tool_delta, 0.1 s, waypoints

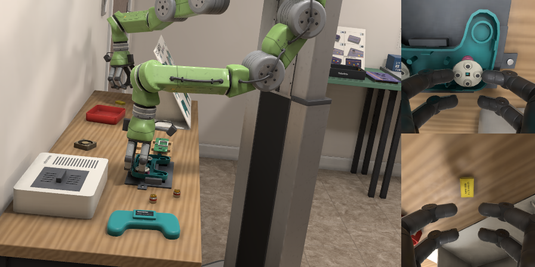R -239 517 2110, 18 98 -11, 55 0 83, 24, tips 18 -20 131, 18 20 130, -18 20 130, -18 -20 131. L -113 553 1382, -6 100 0, -1 0 -100, 31, tips 18 23 131, 18 -24 131, -18 -20 129, -18 20 129. Base. Camera 1380, 3 30 95, 99 -11 0

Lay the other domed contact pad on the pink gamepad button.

R500500499500500501499i500500500m500500500r500500500 L500500500501500500501t500501500i500499500m500499500r500501500 B500500500
